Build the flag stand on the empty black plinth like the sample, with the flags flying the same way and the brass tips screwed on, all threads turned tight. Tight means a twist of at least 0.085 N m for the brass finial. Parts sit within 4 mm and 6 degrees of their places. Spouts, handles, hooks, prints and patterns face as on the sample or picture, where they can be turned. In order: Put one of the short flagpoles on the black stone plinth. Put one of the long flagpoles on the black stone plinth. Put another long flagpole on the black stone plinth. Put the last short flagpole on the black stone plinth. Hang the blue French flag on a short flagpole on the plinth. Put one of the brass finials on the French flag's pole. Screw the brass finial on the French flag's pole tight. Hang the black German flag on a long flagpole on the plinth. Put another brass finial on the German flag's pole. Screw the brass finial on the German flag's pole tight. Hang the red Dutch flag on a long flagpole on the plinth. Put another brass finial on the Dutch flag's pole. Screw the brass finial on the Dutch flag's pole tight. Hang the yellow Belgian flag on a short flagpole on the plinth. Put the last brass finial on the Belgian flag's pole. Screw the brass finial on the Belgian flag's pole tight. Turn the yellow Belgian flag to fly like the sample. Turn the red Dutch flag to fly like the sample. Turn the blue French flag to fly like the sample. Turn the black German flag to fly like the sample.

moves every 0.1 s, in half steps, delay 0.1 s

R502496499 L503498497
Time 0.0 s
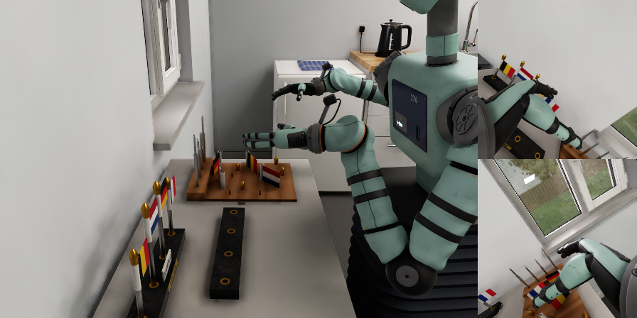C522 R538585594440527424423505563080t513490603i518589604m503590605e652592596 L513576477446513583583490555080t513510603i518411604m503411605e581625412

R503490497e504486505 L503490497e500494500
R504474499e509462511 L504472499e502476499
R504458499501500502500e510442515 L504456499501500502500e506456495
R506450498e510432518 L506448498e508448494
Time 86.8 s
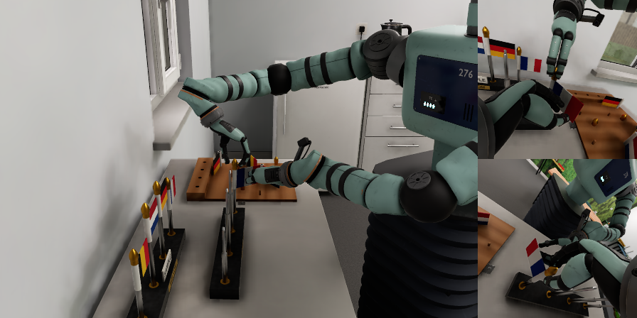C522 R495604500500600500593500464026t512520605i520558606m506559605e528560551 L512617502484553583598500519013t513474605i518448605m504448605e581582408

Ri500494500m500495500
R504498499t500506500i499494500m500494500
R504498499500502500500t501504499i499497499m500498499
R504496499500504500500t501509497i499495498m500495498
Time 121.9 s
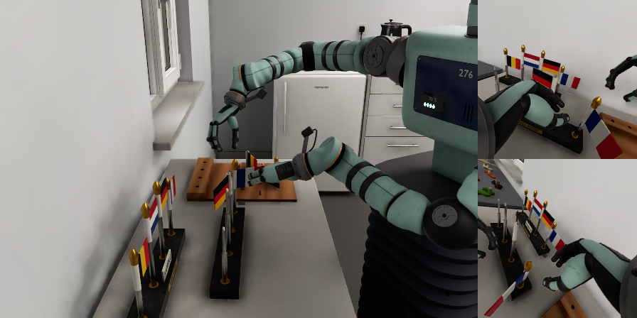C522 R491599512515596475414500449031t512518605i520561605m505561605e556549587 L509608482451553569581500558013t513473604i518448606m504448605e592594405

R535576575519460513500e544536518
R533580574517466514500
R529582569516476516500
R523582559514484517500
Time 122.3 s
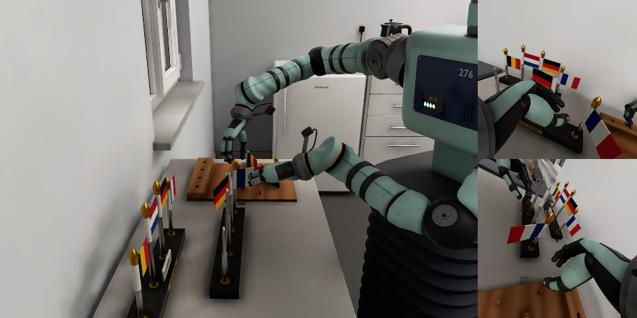C522 R497615530510599491433500426031t512518605i520561605m505561605e566555591 L509608482451553569581500558013t513473604i518448606m504448605e592594405

R519570544512490514500
R512548529509494508500
R506526516507496505500
R505508506
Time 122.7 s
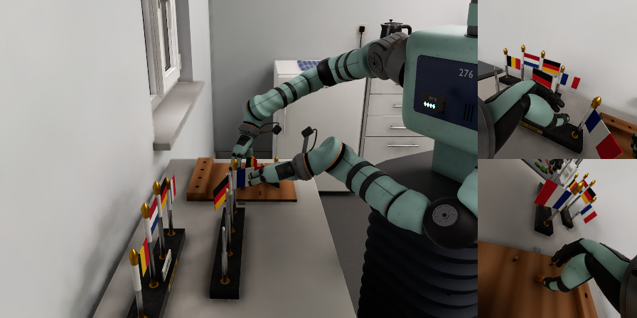C522 R501631541501600499440500420031t512518605i520561605m505561605e574564592 L509608482451553569581500558013t513473604i518448606m504448605e592594405

hold
hold
hold
hold
R500512497
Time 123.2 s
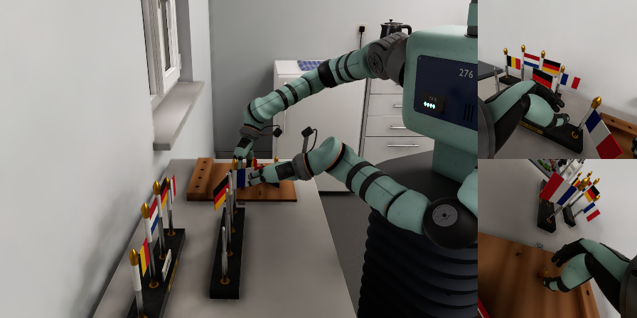C522 R501633542500600501440501420031t512518605i520561605m505561605e574564592 L509608482451553569581500558013t513473604i518448606m504448605e592594405

R499528496497500500500t500504500i500497500m500497500
R500532497t500506500i500495500m500495500
R502526499i500495500
R503514497t500505500i500495500m500495500
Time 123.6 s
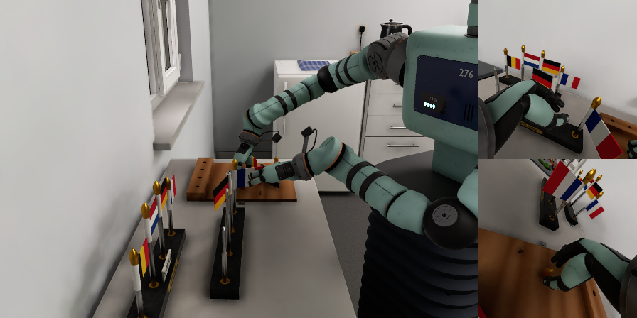C522 R500638541500600499440500420025t513520605i520559605m505558605e574569590 L509608482451553569581500558013t513473604i518448606m504448605e592594405

Rt500504500i500495500m500495500
Rt500504500i500495500m500495500
Rt500505500i500495500m500495500
Rt500505500i500495500m500495500
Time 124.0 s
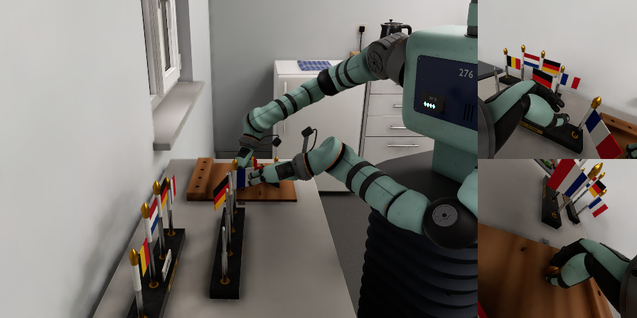C522 R501640541500600499440500420014t513526605i520553605m505552605e574571589 L509608482451553569581500558013t513473604i518448606m504448605e592594405

Rt500500499i500494500m501500500
Rt500505498i499498499m500498499
Rt501511497i499497499m500496498
Rt501513497i499497498m500495498
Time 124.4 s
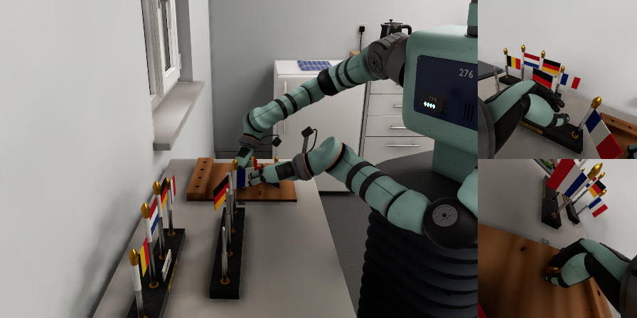C522 R500640541500600499440500420011t513526605i521549606m505551606e574570589 L509608482451553569581500558013t513473604i518448606m504448605e592594405

Rt501511497
R503494500
R503478500i499495498
R502458496m499494497
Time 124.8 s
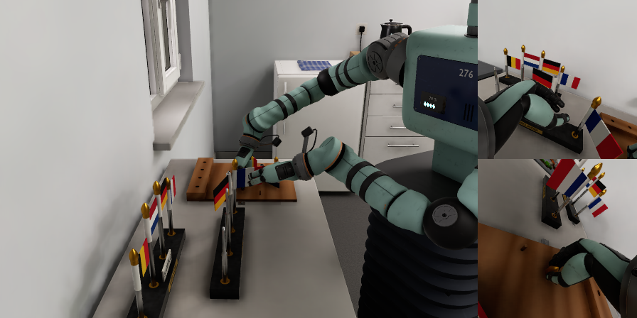C522 R501640541500600499440500420009t513528605i520550605m506551606e574570589 L509608482451553569581500558013t513473604i518448606m504448605e592594405

R503444487500494500500
R502432475500486500500
R502420459500478500500t502511497
R503416445500472500500t502512496i499494498
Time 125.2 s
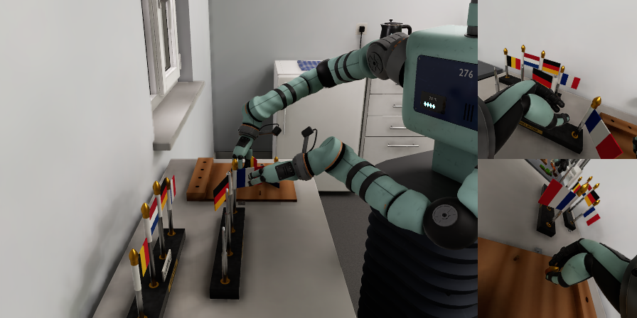C522 R500629538500600500444500417009t513528605i520550605m505550605e573563592 L509608482451553569581500558013t513473604i518448606m504448605e592594405

R506418435500470500500t502514495m500494497
R508422428500470500500t501514495i498494498
R510426421500470500500
R512432417499470498500t501513496
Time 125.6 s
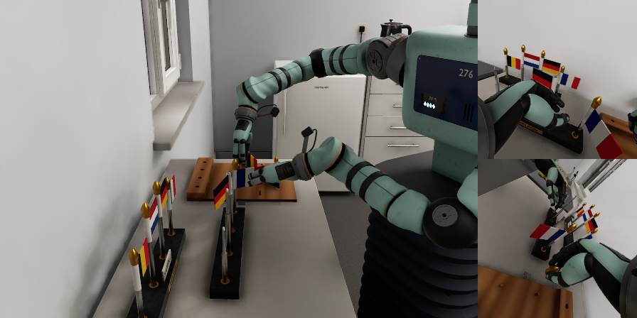C522 R501612525500600500464500407009t513529604i521550605m505550605e564555590 L509608482451553569581500558013t513473604i518448606m504448605e592594405

R512438414499470498500
R509444411498470501500
R508450407498470501500
R504456405499470498500
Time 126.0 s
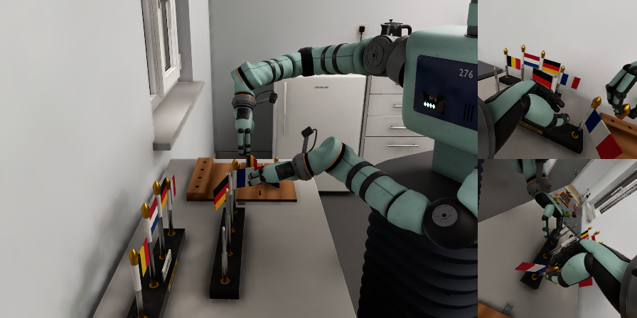C522 R503600509500600500483500401009t513528604i520550605m505550605e552554583 L509608482451553569581500558013t513473604i518448606m504448605e592594405

R494462403499470498500
R483468402498470501500
R468478412498472501500
R457488427498474501500
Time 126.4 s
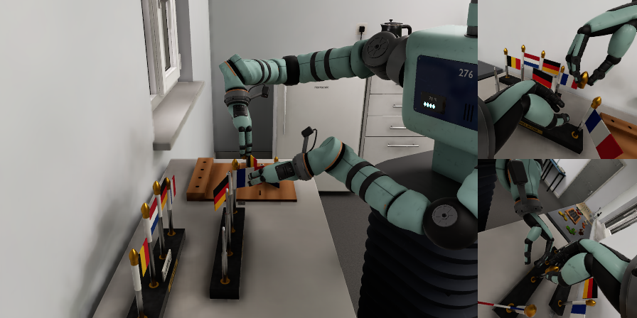C522 R502592488501600500506500400009t513528604i520550605m505550605e537558567 L509608482451553569581500558013t513473604i518448606m504448605e592594405

R460500452498482501500
R475508477498490501500
R489506493
R499498498500498503500
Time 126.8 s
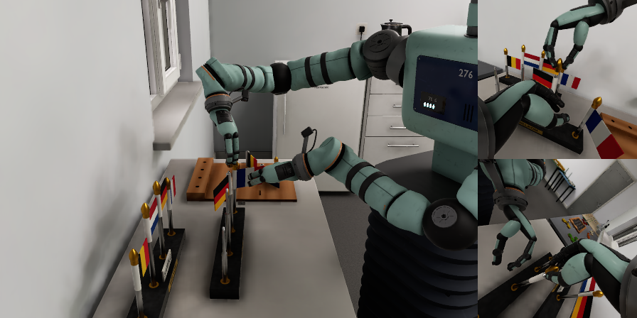C522 R493591473501600500524500403009t513528604i520550605m505550605e529560552 L509608482451553569581500558013t513473604i518448606m504448605e592594405

hold
hold
R503504500t500515494i499492497m500493497
R503512500t501517494m500492497
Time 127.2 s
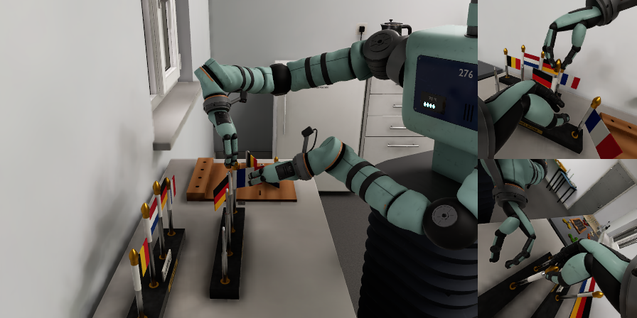C522 R492592473500600500525500403009t513528604i520550605m505550605e528560551 L509608482451553569581500558013t513473604i518448606m504448605e592594405

R503510500i499491497
R503508500
R503506497i498492497m499491496
R503506497502506499500t501515494m499492496
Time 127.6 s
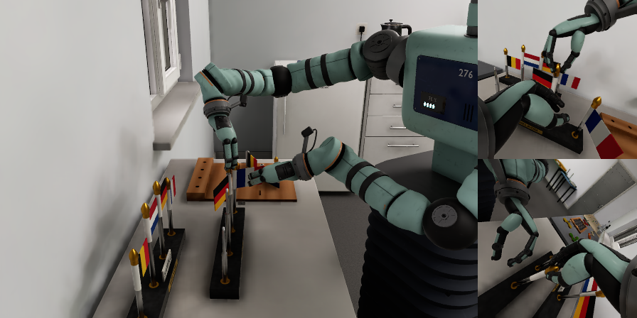C522 R492594474500600500525500403009t513529604i521550605m506551605e529562551 L509608482451553569581500558013t513473604i518448606m504448605e592594405

R503504497502528499500t501513495i498494498m499493497
R504502502501554502500t501512496e517508530
R504502505501576502500t502513496
R504502505500590500500t502515495i499493498m500493497
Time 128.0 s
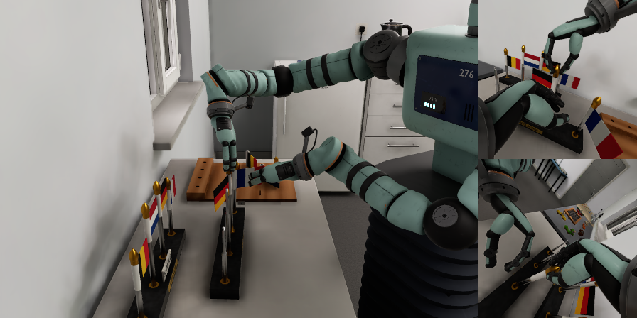C522 R493595473500600501504501400009t512528604i520549605m505550605e531563555 L510608482451553569581500558013t513473604i518448606m504448605e592594405

R504502502500598500500t502516495
R504502499500598500500e502500506
R503502497498598501500t502515495
R502502499498598501500
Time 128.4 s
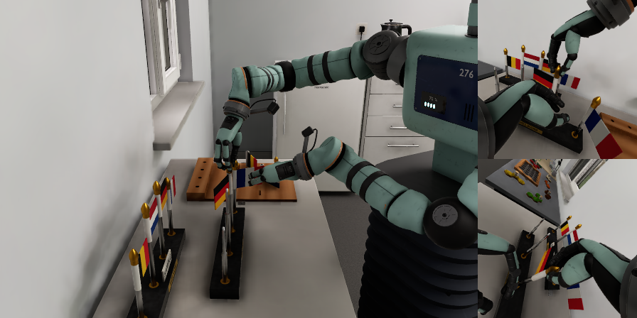C522 R493595474501600501438501422008t512529604i521549605m505550605e533560560 L510608482451553569581500558013t513473604i518448606m504448605e592594405

R502502499501600502500t502513496i498494498
R502502499501600502500t502512496i498495498m500494498
R502502499501598502500
R502502499501594502500t502509498i499496499m500496499
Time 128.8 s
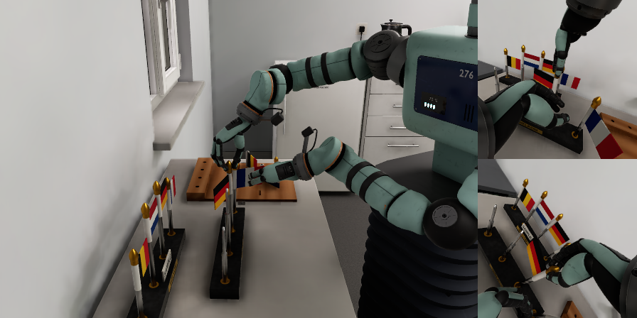C522 R493595474501600500401500485009t512529604i520549605m505550605e528561551 L509608482451553569581500558013t513473604i518448606m504448605e592594405

R503502497501574502500t501503499i500498499m500498499
R503500497501550502500t500499500i501500500m500501500
R503496500500524500500t500499500i500501500e488466479
R503490500502504499500t500499500i500502500m500502500
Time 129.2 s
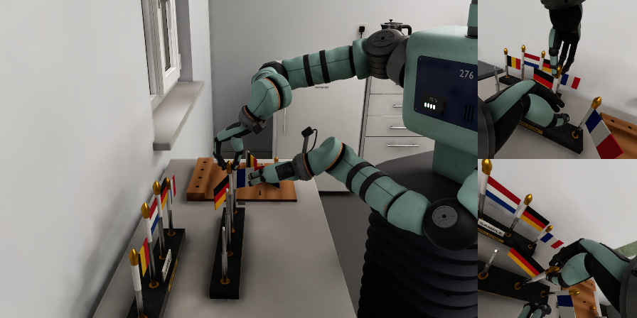C522 R493595473500600500408500540011t512527605i520550605m505551605e523556539 L509608482451553569581500558013t513473604i518448606m504448605e592594405

R502488499502482499500t500498500i500503500m500503500
R502490496500462500500t500495500i500507500m500506500
R505494496500434500500t501494500i500507500m500506500
R504496499500408500500
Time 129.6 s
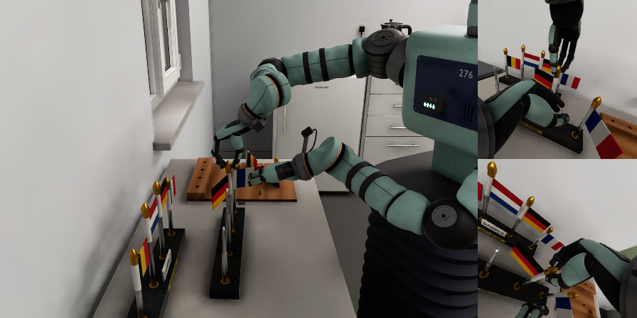C522 R492594473501600500404500528017t512524605i520554605m505555605e523555541 L509608482451553569581500558013t513473604i518448606m504448605e592594405

R503498500498396501500e538528573
R501496502498394501500
R501496502500394500500
R502496499499394498500
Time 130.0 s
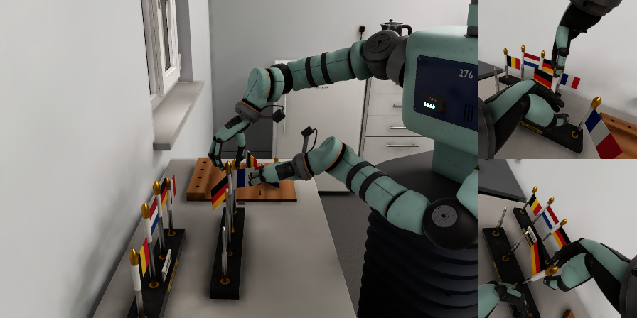C522 R493594473500600501410501456026t513520605i520559605m505559605e530561555 L509608482451553569581500558013t513473604i518448606m504448605e592594405

R500496497497394500500m501500500e509506511
R500496500497394500500
R502496499499394498500
R500496497499394498500
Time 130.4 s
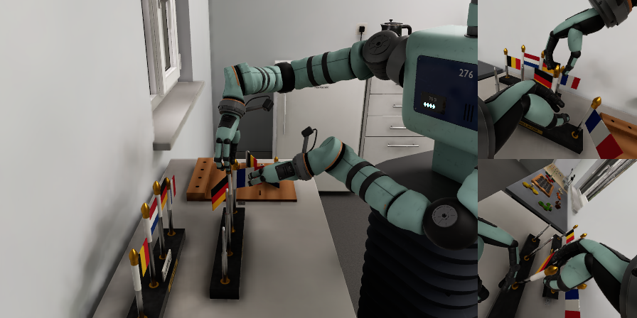C522 R492594474500600501470501405026t513520605i520559605m506559605e532561559 L509608482451553569581500558013t513473604i518448606m504448605e592594405

R502496499500394500500e469506432
R503496497500394500500
R505496496500394500500
R503496497500398500500
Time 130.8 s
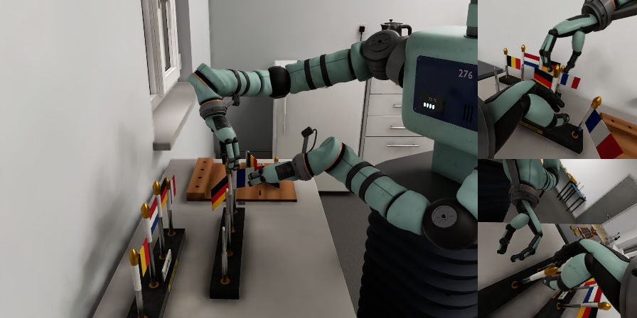C522 R492594473501600500548500413026t513520605i520559605m506559605e526561545 L509608482451553569581500558013t513473604i518448606m504448605e592594405

R504496499501414502500
R504496499501434502500
R503496500501464502500
hold
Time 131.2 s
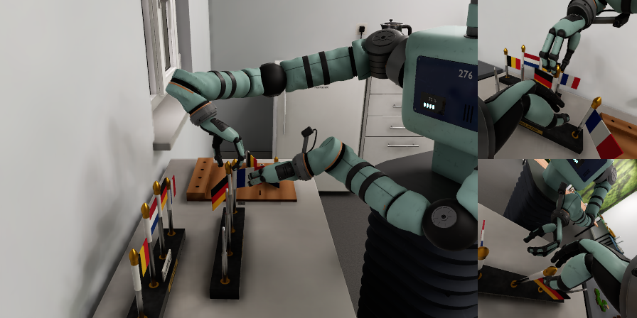C522 R492594473501600499592499460026t513520605i520559605m506559605e521556530 L509608482451553569581500558013t513473604i518448606m504448605e592594405

R503496500
hold
Rt500503500i500498500m500498500
R504496499501500502500t500506500i500492500m500495500
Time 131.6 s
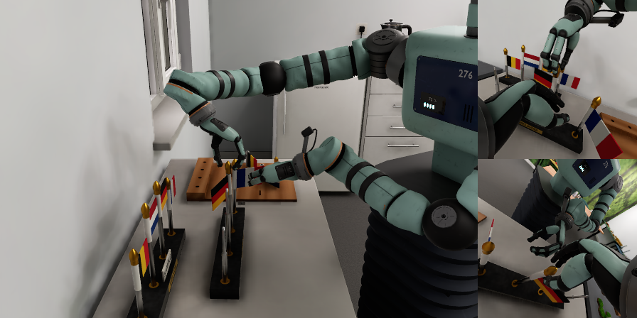C522 R492594473500600500594500465026t513520605i520559605m506559605e521555528 L509608482451553569581500558013t513473604i518448606m504448605e592594405

Ri500496500
R504496499501500502500t500505500i499495500m500495500
Rt500505500i499496500m500495500
R503498500500502500500t500502500i500498500m500498500
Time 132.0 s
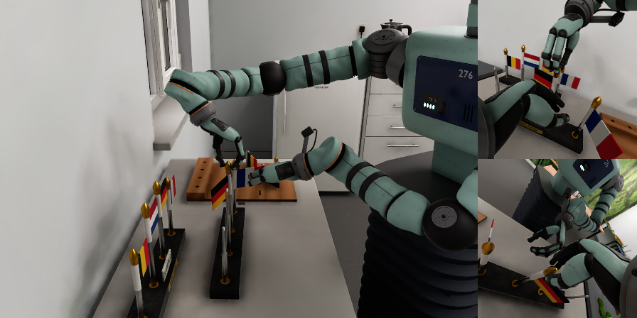C522 R492594473500600501594501465015t513525605i520553605m506554605e521555529 L509608482451553569581500558013t513473604i518448606m504448605e592594405

R503498500500504500500t500505498i500498499m499498499
R502500499500508500500t501512496i499496498m499496498
R502502499500514500500t502517493i499493497m499493496
R506500500500534500500t502515495m500493497
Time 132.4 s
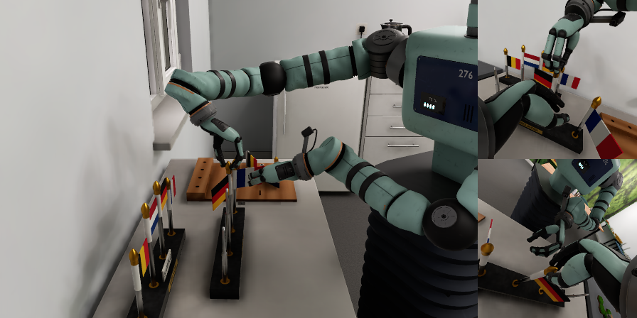C522 R492594473500600501592501461010t513528604i520551605m505551605e521555529 L509608482451553569581500558013t513473604i518448606m504448605e592594405

R507500502500558500500i499492498
R504500505498580501500t502514495
R504502505500594503500
R504502502500602500500
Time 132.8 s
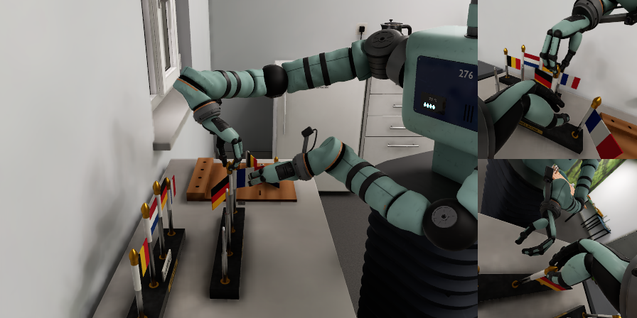C522 R493594474499600501569501428009t512529604i520550605m505551604e524559540 L509608482451553569581500558013t513473604i518448606m504448605e592594405

R503502500498604501500
R502502499498604501500
R502502499498604501500
R503502500498604501500
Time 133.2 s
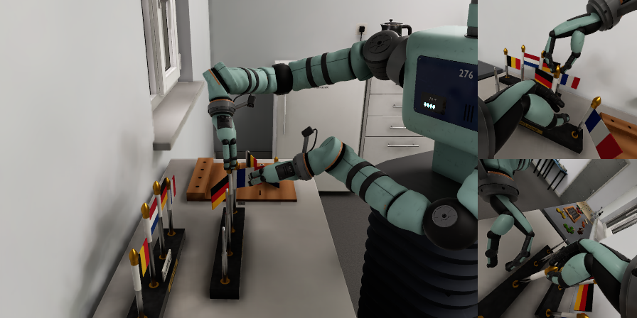C522 R493594474499600502498502400009t512529604i520550605m505551604e531561556 L510608482451553569581500558013t513473604i518448606m504448605e592594405

R504502499498602501500
R504502499498602501500
R503502497498604501500
R503502497498604501500
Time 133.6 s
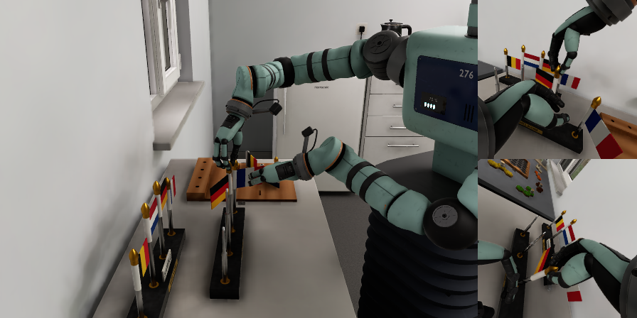C522 R493594474500600501428501430009t512529604i520550605m505551604e532557560 L510608482451553569581500558013t513473604i518448606m504448605e592594405

R502502499500604503500
R502502499501604502500
R503502497501600502500t502511497i498494498m500495498
R503500497501578502500t501504499i499498499m500498499
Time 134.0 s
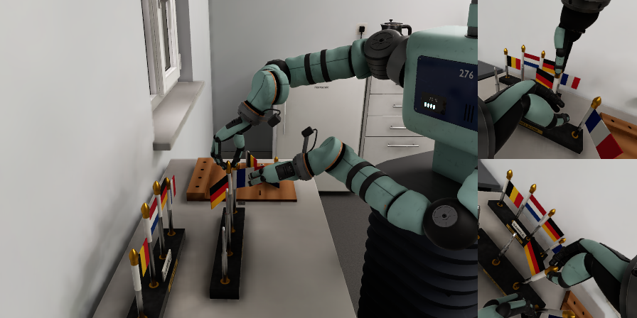C522 R493595474500600500400500502009t512529604i520550605m505551604e526557548 L509608482451553569581500558013t513473604i518448606m504448605e592594405

R502500499501550502500t500499500i500501500m500501500
R503498500501524502500t500499500
R503494500501504502500t500499500i500502500m500502500
R502494496500482500500t500498500i500503500m500503500
